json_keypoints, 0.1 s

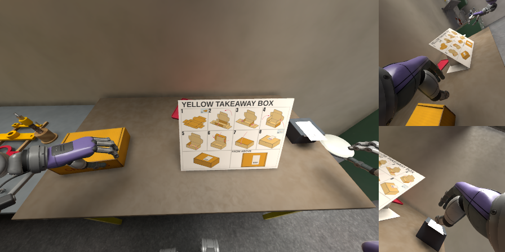R 364 -567 934, 79 26 -55, 53 17 83, 28, tips 15 25 124, 21 68 125, 4 68 126, -12 69 122. L 359 261 936, 22 -30 -93, -53 76 -37, 35, tips 15 -22 125, 21 -72 125, 4 -72 125, -12 -72 122. Base. Head -1 48. Camera 162 -2 1320, 66 -1 -75, -2 -100 0
{"right": {"points": [268.8, -598.4, 1000.2, 351.4, -571.4, 914.0, 376.7, -563.5, 954.1], "thumb": [14.8, 25.3, 123.9], "index": [21.4, 68.4, 125.2], "middle": [4.3, 68.3, 125.6], "ring": [-12.3, 69.3, 121.8]}, "left": {"points": [333.5, 297.2, 1047.9, 344.9, 281.8, 926.3, 373.9, 240.2, 946.6], "thumb": [14.6, -22.4, 124.5], "index": [21.2, -71.8, 125.2], "middle": [4.0, -72.1, 125.3], "ring": [-12.3, -72.3, 121.5]}, "base": [0.0, 0.0, 0.000], "head": [-0.019, 0.845]}

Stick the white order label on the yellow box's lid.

{"right": {"points": [268.8, -597.9, 1000.4, 351.5, -571.0, 914.2, 376.7, -563.1, 954.4], "thumb": [14.9, 25.5, 124.2], "index": [21.0, 68.0, 125.4], "middle": [3.8, 68.0, 125.1], "ring": [-12.3, 70.1, 121.8]}, "left": {"points": [333.3, 297.7, 1047.9, 344.7, 282.2, 926.4, 373.6, 240.7, 946.6], "thumb": [14.7, -22.2, 124.5], "index": [21.1, -71.8, 124.9], "middle": [4.1, -71.4, 125.6], "ring": [-12.3, -72.8, 121.4]}, "base": [0.7, -16.1, 0.000]}
